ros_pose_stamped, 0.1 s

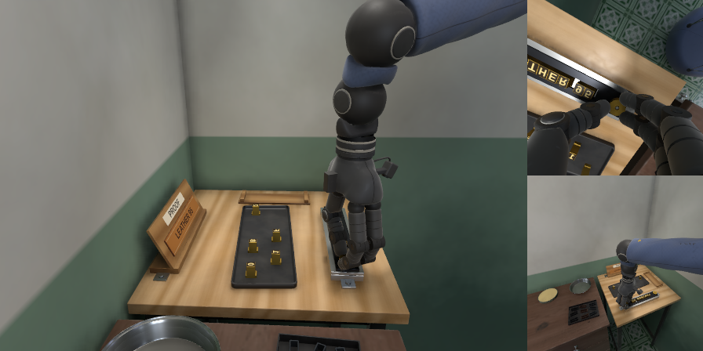R 748 -187 46, 0 1 -100, -84 54 0, 12, tips 0 -18 176, 15 15 177, -15 17 178. Base. Camera 530 341 406, 56 -75 -36, -80 -60 -1
pose: {position: {x: 0.7477, y: -0.1872, z: 0.0457}, orientation: {x: -0.478, y: 0.878, z: 0.004, w: 0.003}}
gripper: {position: 0.0120}
thumb: {thumb_x: 0.0000, thumb_y: -0.0183, thumb_z: 0.1759}
index: {index_x: 0.0152, index_y: 0.0153, index_z: 0.1771}
middle: {middle_x: -0.0152, middle_y: 0.0172, middle_z: 0.1780}
base: {forward: 0.0000, left: 0.0000, turn_left: 0.000}

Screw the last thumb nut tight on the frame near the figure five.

pose: {position: {x: 0.7482, y: -0.1867, z: 0.0464}, orientation: {x: -0.277, y: 0.961, z: 0.003, w: 0.003}}
gripper: {position: 0.0002}
thumb: {thumb_x: 0.0000, thumb_y: -0.0111, thumb_z: 0.1733}
index: {index_x: 0.0152, index_y: 0.0099, index_z: 0.1751}
middle: {middle_x: -0.0152, middle_y: 0.0103, middle_z: 0.1761}
